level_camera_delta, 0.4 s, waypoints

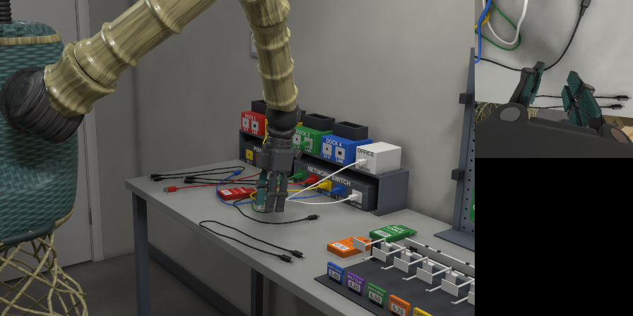R 86 549 1524, -13 99 -5, 40 0 -91, 44. Base. Camera 1413, 0 27 96, 100 0 0

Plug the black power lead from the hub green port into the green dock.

R602481526507490486500 B500500500
